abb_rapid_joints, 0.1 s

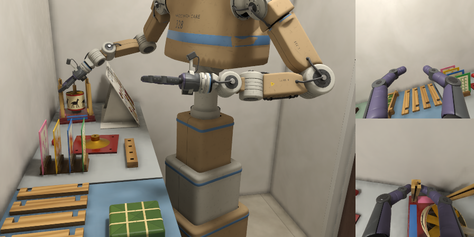R joints -12 47 9 89 -22 -29 147, 436 -589 956, 73 -24 -64, -29 -96 2, 12, tips 0 -13 145, 0 15 146. L joints -23 36 -10 128 2 0 103, 405 224 1155, 89 -45 8, -42 -88 -24, 36, tips 0 26 145, 0 -26 147. Torso joints 656. Base. Camera 831 999 1341, -54 -78 -32, -83 56 2
T_ROB_R: MoveAbsJ [-11.7,47.0,9.4,88.9,-21.7,-28.9,146.5], vmax, fine, tool0;
T_ROB_R: g_MoveTo 11.5;
T_ROB_R: Set_thumb [0.0,-12.9,145.3];
T_ROB_R: Set_index [0.0,15.3,145.8];
T_ROB_L: MoveAbsJ [-23.4,35.7,-10.5,128.3,1.9,-0.5,102.7], vmax, fine, tool0;
T_ROB_L: g_MoveTo 35.9;
T_ROB_L: Set_thumb [0.0,26.4,145.5];
T_ROB_L: Set_index [0.0,-26.1,146.5];
Set_torso [656.3];
Set_base [0.0,0.0,0.0];

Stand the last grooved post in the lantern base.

T_ROB_R: MoveAbsJ [-11.6,47.0,9.3,88.6,-21.8,-28.8,146.5], vmax, fine, tool0;
T_ROB_R: g_MoveTo 15.2;
T_ROB_R: Set_thumb [0.0,-15.9,145.2];
T_ROB_R: Set_index [0.0,17.9,145.9];
T_ROB_L: MoveAbsJ [-23.4,35.7,-10.5,128.2,1.9,-0.5,102.7], vmax, fine, tool0;
T_ROB_L: Set_thumb [0.0,26.3,145.5];
T_ROB_L: Set_index [0.0,-26.3,146.5];
